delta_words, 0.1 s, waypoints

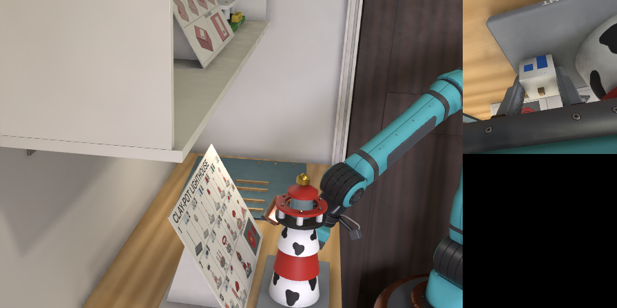R 192 753 1211, -37 93 7, -18 0 -98, 43. Camera 1557, 1 37 93, 100 -3 0

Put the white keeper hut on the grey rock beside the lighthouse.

R right 0 tipright 1 open 18
